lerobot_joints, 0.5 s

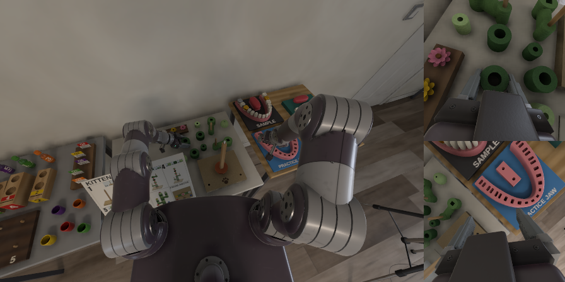R joints 21 -8 64 98 -34 0 34, 411 -320 236, 40 -15 -90, -35 -94 0, 94. L joints 9 87 4 63 -103 -42 37, 583 123 24, 28 -62 -73, -92 -39 -2, 57. Torso joints 746. Base. Head -4 57. Camera 13 -5 888, 55 -4 -84, -7 -100 0
{"right_j1.pos": 20.5, "right_j2.pos": -8.1, "right_j3.pos": 63.8, "right_j4.pos": 98.5, "right_j5.pos": -34.4, "right_j6.pos": 0.3, "right_j7.pos": 34.3, "right_grip.pos": 100, "left_j1.pos": 9.0, "left_j2.pos": 87.2, "left_j3.pos": 4.4, "left_j4.pos": 62.7, "left_j5.pos": -103.3, "left_j6.pos": -42.4, "left_j7.pos": 36.7, "left_grip.pos": 61, "t1.pos": 745.5, "forward.pos": 0.0, "left.pos": 0.0, "turn_left.pos": 0.0, "pan.pos": -4.2, "tilt.pos": 56.7}

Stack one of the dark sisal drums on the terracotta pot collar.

{"right_j1.pos": 20.6, "right_j2.pos": -8.2, "right_j3.pos": 63.9, "right_j4.pos": 98.5, "right_j5.pos": -34.5, "right_j6.pos": 0.2, "right_j7.pos": 34.3, "right_grip.pos": 100, "left_j1.pos": 8.6, "left_j2.pos": 78.7, "left_j3.pos": 6.5, "left_j4.pos": 70.3, "left_j5.pos": -100.7, "left_j6.pos": -41.5, "left_j7.pos": 35.3, "left_grip.pos": 50, "t1.pos": 745.6, "forward.pos": 0.0, "left.pos": 0.0, "turn_left.pos": 0.0, "pan.pos": -4.2, "tilt.pos": 56.7}
